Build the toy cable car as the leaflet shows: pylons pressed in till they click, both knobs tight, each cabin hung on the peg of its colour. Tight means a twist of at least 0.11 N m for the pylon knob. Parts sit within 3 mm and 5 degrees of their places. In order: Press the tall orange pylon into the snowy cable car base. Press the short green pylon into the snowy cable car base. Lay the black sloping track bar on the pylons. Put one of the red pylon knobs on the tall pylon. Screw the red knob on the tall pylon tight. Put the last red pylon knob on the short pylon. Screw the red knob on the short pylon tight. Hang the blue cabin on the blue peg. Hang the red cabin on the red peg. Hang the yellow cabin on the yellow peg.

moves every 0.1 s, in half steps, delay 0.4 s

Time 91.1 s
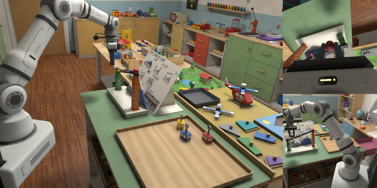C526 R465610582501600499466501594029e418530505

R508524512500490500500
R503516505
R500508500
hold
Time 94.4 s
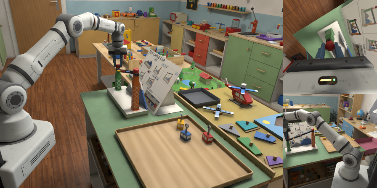C526 R470621595500600500598500482029e424547516

R500502500501610502500
R500502500501610502500
R500502500501610502500
R500502500501612502500
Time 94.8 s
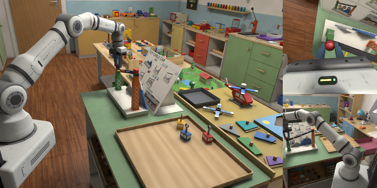C526 R470621595501600500554500416029e423547515

R500502500501612502500
R500502500501610502500
R500502500500610500500
R500502500500610500500
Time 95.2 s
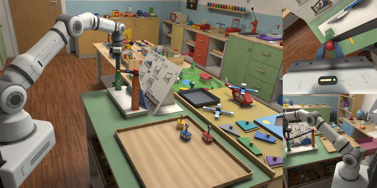C526 R470621595501600500476500403029e424547516

R500502500500610500500
R500502500500610500500
R500502500500604500500
R500502500500566500500
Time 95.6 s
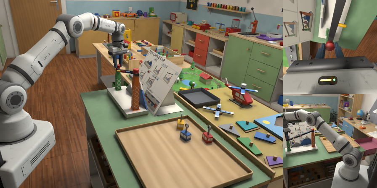C526 R470621595500600500413500450029e424547516

R500502500500526500500
hold
hold
R500502500500498500510
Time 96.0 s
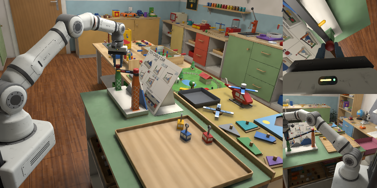C526 R470621595500600500403500523029e424547516

R500502500500498500508
hold
hold
R502498499500492500500
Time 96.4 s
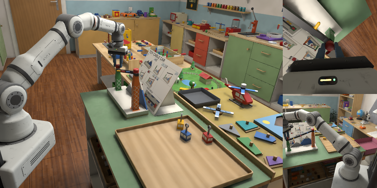C526 R470621595500600500404500528029e424547516

R500498500500450500500
R500498500500406500500
R499498498500384500500
R499498498500380500500
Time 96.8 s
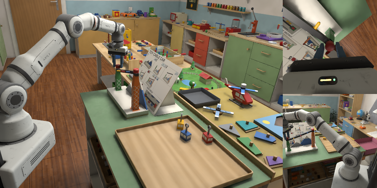C526 R470622595500600500404500527037e424547516

R500500500502380499500
R500500500500380500500
R500500500500378500500
R500500500500378500500
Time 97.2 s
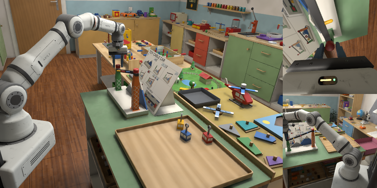C526 R470622595500600500408500462037e424547516

R502498499500380500500
R501498497500380500500
R500500500500380500500
R500500500500380500500
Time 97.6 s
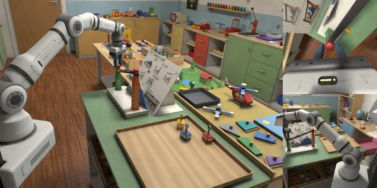C526 R470622595500600500472500404037e424547515

R500500500500378500500
R500500500500378500500
R499500498501380497500
R499498498501380497500
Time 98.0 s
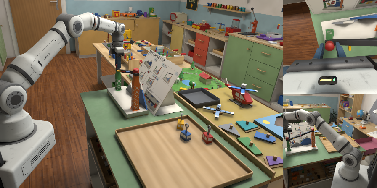C526 R470622595500600500556500417037e424547515

R500498500500380500500
R500500500500380500500
R500502500500378500500
R499498498500378500500
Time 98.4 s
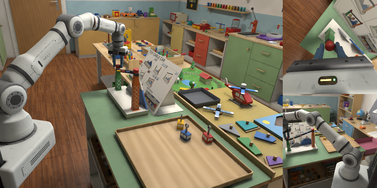C526 R470622595501600500600499491037e423546515

R500498500499380498500
R501500502502380499500
R500498500500380500500
R501498497500380500500
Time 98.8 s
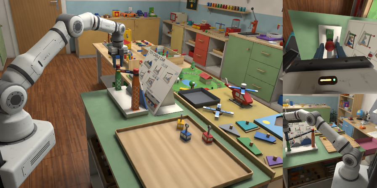C526 R470622595500600500570500572037e424547515

R500500500500378500500
R500500500502386499500
R500500500502428499500
hold
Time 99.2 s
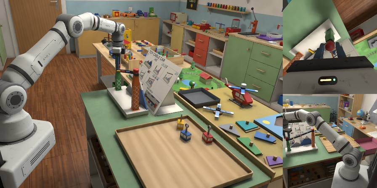C526 R470621595500600500489500599037e424547516

hold
hold
R500498500500500500463
hold
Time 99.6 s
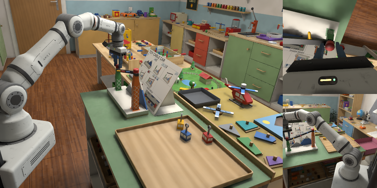C526 R470621595500600501431500572037e424546515

hold
hold
hold
hold
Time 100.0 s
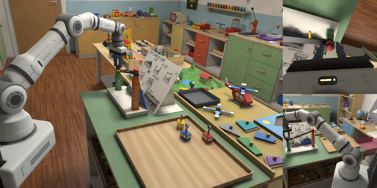C526 R470621595500600501431500572033e424546515

R499500498500524500500
R499500498500568500500
R499500498498600501500
R499500498498612501500
R499500498500612500500
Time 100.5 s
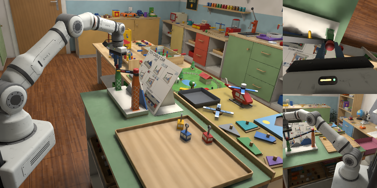C526 R470621595500600500432500573029e424546515

R499500498500612500500
R500500500501612502500
R500500500501612502500
R500500500500612500500
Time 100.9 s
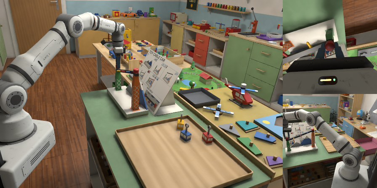C526 R470621595501600500497500600029e423546515

R500500500500612500500
R500500500501612502500
R500500500501612502500
R500500500500612500500
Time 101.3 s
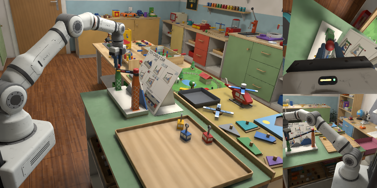C526 R470621595500600500571499570029e423547515

R500500500500612500500
R500500500501612502500
R500500500501612502500
R500500500501612502500
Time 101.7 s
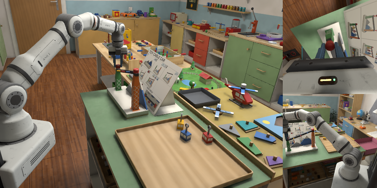C526 R470621595501600500600499496029e423547515

R500500500501612502500
R500500500501612502500
R500500500501612502500
R500500500501612502500
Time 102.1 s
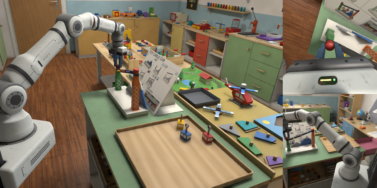C526 R470621595501600500565500424029e424547516

R500500500500612500500
R500500500500614500500
R502500499502612499500
R502500499502612499500
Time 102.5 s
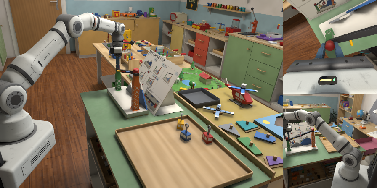C526 R470622595500600500489500401029e424547516

R502500499500612500500
R502500499500612500500
R500500500500612500500
R499500498500588500500
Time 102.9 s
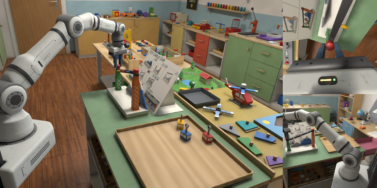C526 R470622595500600500419500441029e424547516

R499500498500544500500
R500500500500512500500
hold
hold
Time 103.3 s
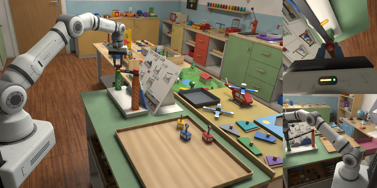C526 R470622595500600500402500517029e424547516

R499500498500500500510
R499500498500500500508
hold
hold
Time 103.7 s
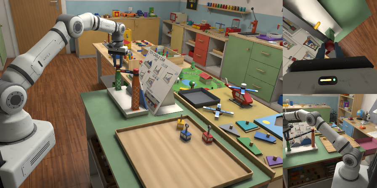C526 R470622595500600500404500528029e424547516

R500500500500472500500
R500500500500426500500
R500500500502392499500
R500498500502382499500
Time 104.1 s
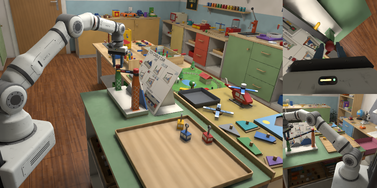C526 R470622595500600500404500528037e424547515

R502498499500380500500
R502500499500378500500
R500502500500378500500
R500498500500380500500
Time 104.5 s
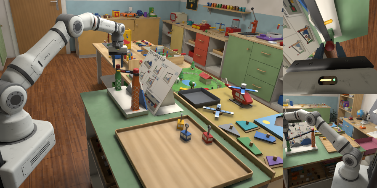C526 R470622595500600501408501462037e423546515

R500498500499380498500
R500500500500380500500
R499500498500380500500
R500500500500380500500
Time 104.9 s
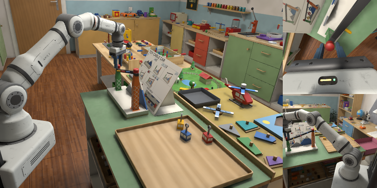C526 R470622595500600500471500404037e424547515

R500498500500378500500
R500500500500378500500
R500498500502380499500
R499500498502380499500
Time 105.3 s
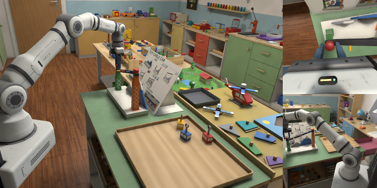C526 R470622595500600500556500417037e424547516

R499498498499380498500
R500500500499380498500
R500500500500378500500
R502500499500378500500
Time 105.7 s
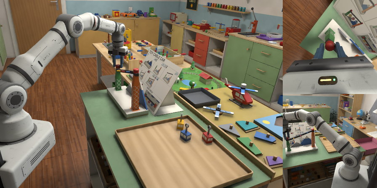C526 R470622595500600501600500491037e424546515

R502498499500380500500
R500500500500380500500
R500500500502380499500
R500500500502380499500
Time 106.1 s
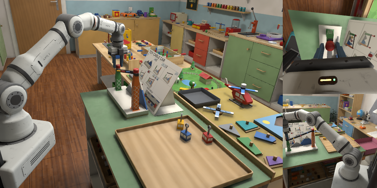C526 R470622595500600500570500572037e424547515

R500498500500378500500
R499500498499378498500
R500500500500406500500
R500498500500454500500
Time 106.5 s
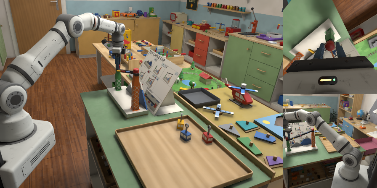C526 R470622595500600501489499599037e424547515

R500500500500488500500
hold
hold
hold
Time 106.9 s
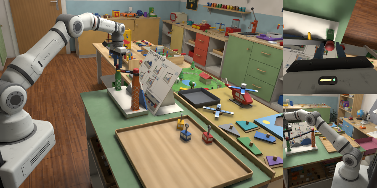C526 R470622595500600500431500573037e424547516

R502500499500500500463
hold
hold
hold
R500500500500508500500
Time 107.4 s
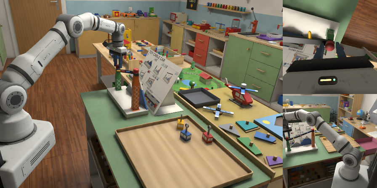C526 R470622595500600500431500572037e424547516

R500500500500546500500
R500500500500586500500
R500500500500608500500
R500500500500612500500
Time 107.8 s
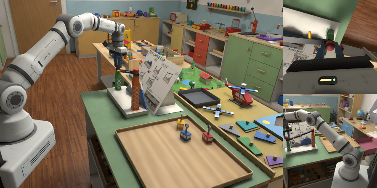C526 R470622595500600500431500573029e424547516

R500500500500612500500
R500500500500612500500
R500500500500612500500
R500500500500612500500
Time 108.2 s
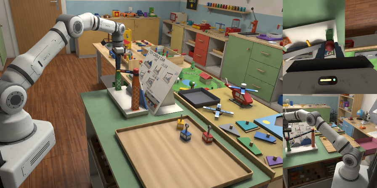C526 R470622595500600500487500599029e424547516

R500500500500612500500
R500500500500612500500
R500500500500612500500
R500500500500612500500
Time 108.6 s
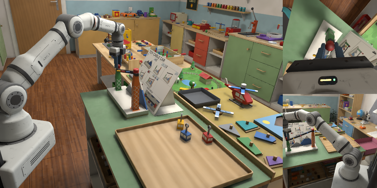C526 R470622595500600500564500577029e424547516

R500500500500612500500
R500500500500612500500
R499500498500612500500
R499500498500612500500
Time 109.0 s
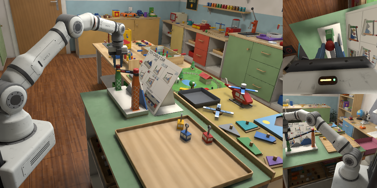C526 R470622595500600500600500506029e424547516

R500500500500612500500
R500500500500612500500
R500500500500612500500
R500500500500612500500
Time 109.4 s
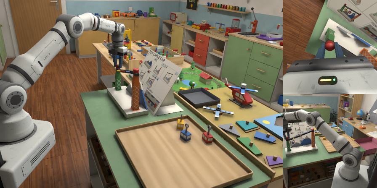C526 R470622595500600500572500431029e424547516

R500500500500612500500
R500500500500612500500
R500500500500612500500
R500500500500612500500
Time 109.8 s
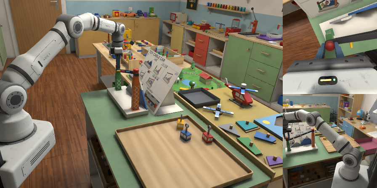C526 R470622595500600500499500400029e424547516

R500500500500612500500
R500500500500612500500
R500500500500612500500
R500500500500604500500
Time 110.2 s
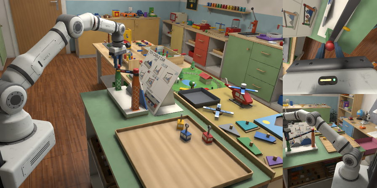C526 R470622595500600500426500433029e424547516

R500500500500566500500
R500500500500526500500
hold
hold
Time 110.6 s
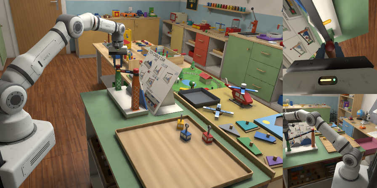C526 R470622595500600500400500508029e424547516

R500500500500500500510
R500500500500500500508
hold
hold
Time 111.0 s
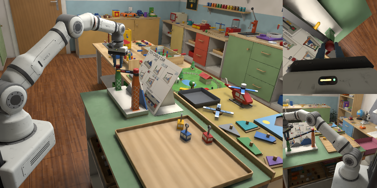C526 R470622595500600500404500528029e424547516

R501498497500490500500
R501498497502450499500
R500498500502406499500
R500500500500384500500
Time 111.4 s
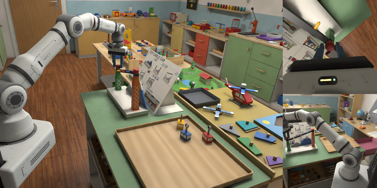C526 R470622595500600500404500528037e424547516

R500502500498380501500
R500500500500380500500
R500498500500380500500
R499498498500380500500
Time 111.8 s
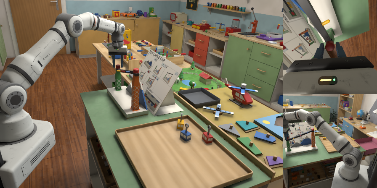C526 R470622595501600500404501472037e424546515

R500500500500380500500
R500500500502378499500
R500500500500378500500
R499500498500380500500
